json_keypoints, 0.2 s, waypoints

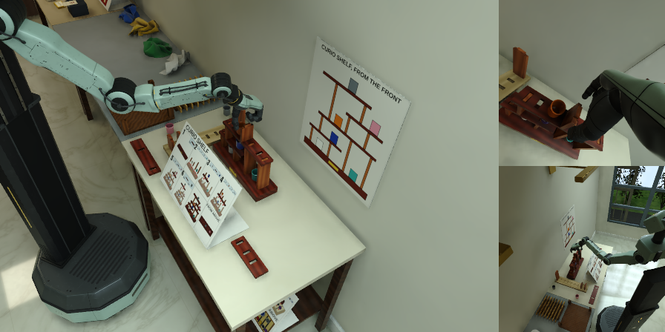R 694 401 1068, 0 1 -100, 57 82 1, 52, tips 19 8 149, 19 104 150, 8 53 89, -13 48 79. Base. Camera 1157 -763 2111, -25 65 -72, 92 39 4
{"arm": {"points": [693.4, 400.1, 1188.3, 673.0, 371.7, 1068.1, 714.2, 430.3, 1068.6], "thumb": [18.9, 7.8, 148.6], "index": [18.9, 104.4, 150.1], "middle": [8.1, 52.5, 89.2], "ring": [-13.4, 48.0, 79.3]}, "base": [0.0, 0.0, 0.000]}

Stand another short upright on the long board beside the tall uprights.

{"arm": {"points": [682.5, 400.8, 1204.7, 659.9, 373.2, 1084.6, 704.3, 429.8, 1084.8], "thumb": [19.0, 7.9, 148.7], "index": [19.0, 103.9, 150.1], "middle": [8.1, 52.5, 89.3], "ring": [-13.5, 48.6, 79.0]}}
